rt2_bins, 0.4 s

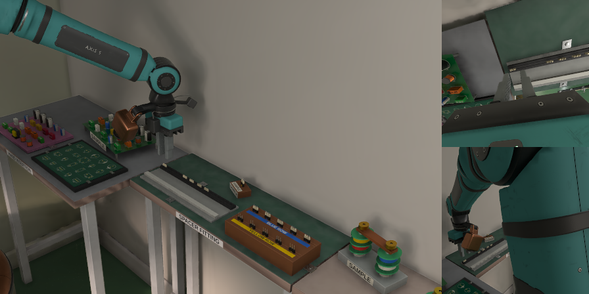R 700 284 60, 0 0 -100, 74 -67 0, 22. Base. Camera 960 -1019 764, -7 88 -46, 100 8 1

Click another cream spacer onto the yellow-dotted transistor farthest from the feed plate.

0 127 129 127 129 127 128 204 128 128 128
